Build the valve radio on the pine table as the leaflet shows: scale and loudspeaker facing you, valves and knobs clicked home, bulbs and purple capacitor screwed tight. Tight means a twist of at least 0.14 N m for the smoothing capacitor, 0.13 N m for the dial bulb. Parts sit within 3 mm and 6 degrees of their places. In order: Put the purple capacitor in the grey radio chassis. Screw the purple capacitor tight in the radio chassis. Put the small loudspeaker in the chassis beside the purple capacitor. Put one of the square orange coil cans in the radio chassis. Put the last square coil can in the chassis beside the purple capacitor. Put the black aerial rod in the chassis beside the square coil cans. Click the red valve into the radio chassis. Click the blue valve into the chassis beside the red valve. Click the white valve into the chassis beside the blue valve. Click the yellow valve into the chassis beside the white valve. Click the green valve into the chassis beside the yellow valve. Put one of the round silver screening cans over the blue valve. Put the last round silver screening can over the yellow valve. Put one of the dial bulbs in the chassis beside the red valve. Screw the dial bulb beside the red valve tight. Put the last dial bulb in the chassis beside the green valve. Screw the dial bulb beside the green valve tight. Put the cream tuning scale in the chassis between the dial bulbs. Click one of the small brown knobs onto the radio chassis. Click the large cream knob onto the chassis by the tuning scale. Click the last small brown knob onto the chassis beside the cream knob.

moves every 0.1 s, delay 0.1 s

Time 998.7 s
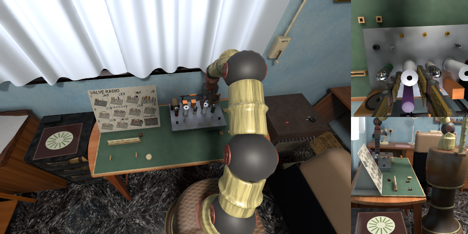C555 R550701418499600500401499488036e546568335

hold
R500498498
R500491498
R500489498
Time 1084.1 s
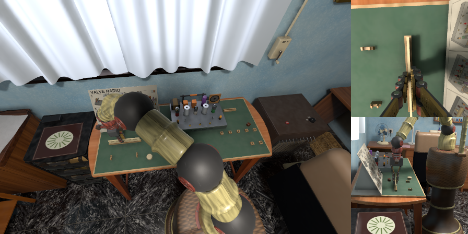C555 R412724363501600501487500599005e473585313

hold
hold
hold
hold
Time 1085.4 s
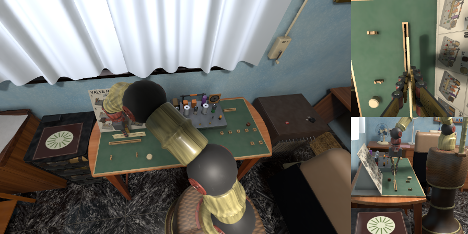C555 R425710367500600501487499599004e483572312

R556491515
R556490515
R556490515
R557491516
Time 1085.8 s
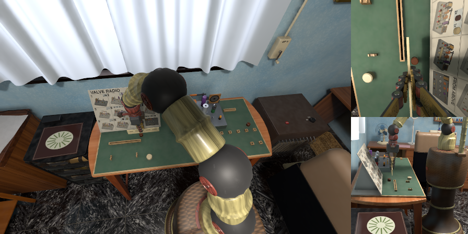C555 R447707374500600501487499599004e495565314

R556491516
R556491516
R556491516
R557491516
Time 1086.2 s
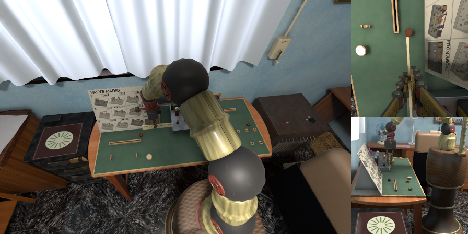C555 R470704380500600501487499599004e507560316

R557491516
R556490516
R556491515
R556491516
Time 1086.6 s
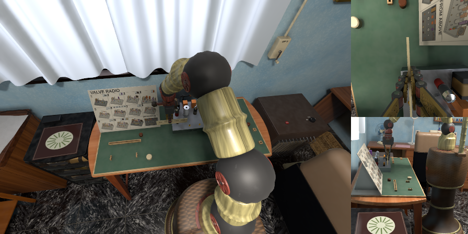C555 R492701387500600501487499599004e519557318

R557491516
R556491516
R555491516
R550494514
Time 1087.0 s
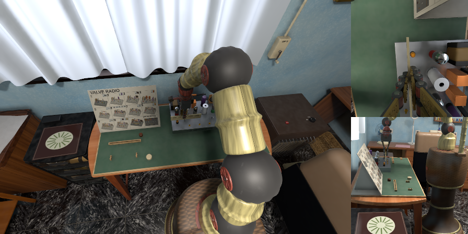C555 R515698394500600501487499599004e530556319

R544498513
R532508509
R522515506500500500500
R511518502
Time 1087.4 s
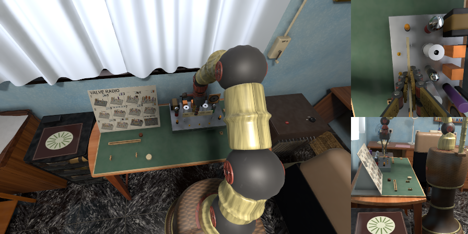C555 R533698399501600500488500599004e538557323

R504515500
R500507499
R499502499
hold
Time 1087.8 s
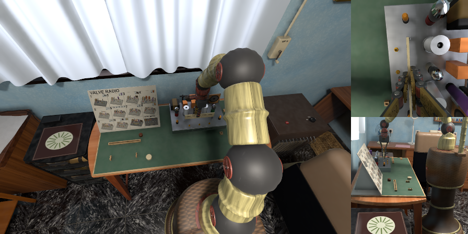C555 R536705400501600500487500599004e539561326

hold
R500498499
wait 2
R499498498
hold
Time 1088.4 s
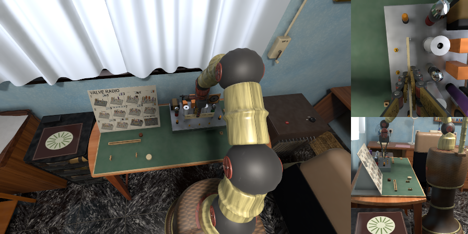C555 R535705400501600500487500599004e539561326

hold
hold
R501502500500500498500
R501504501501500497500
R501505500501500497500
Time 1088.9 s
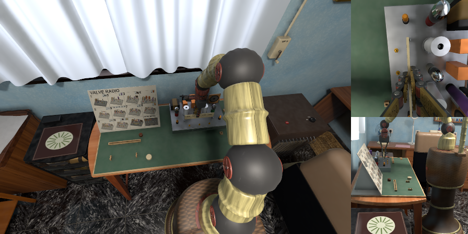C555 R535705400501600500488500599004e538561326

R501502499
R500501498
R499500499
hold
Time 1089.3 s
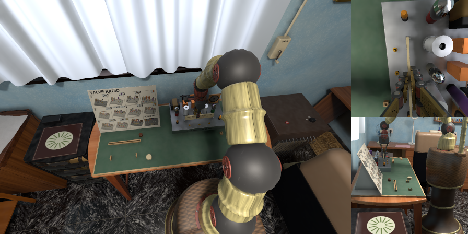C555 R535708400504600501488499599004e538562327

R499499499500500501500
hold
R501499498500500501500
R501500499500500501500
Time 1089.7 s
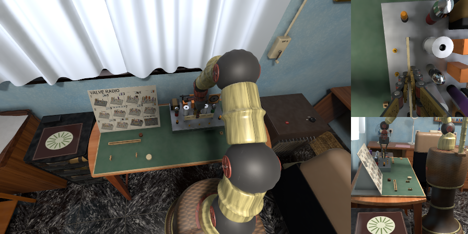C555 R535708400503600501488499599004e538563327

R501501500
R501504500500500501500
R501507499
R501510498
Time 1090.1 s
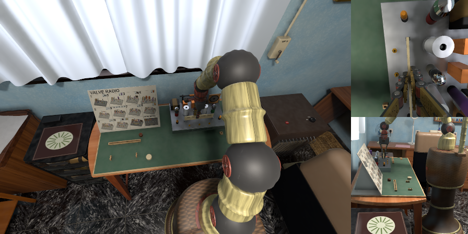C555 R535709401502600501488499599004e538563328

R500509499
R500505499
hold
hold
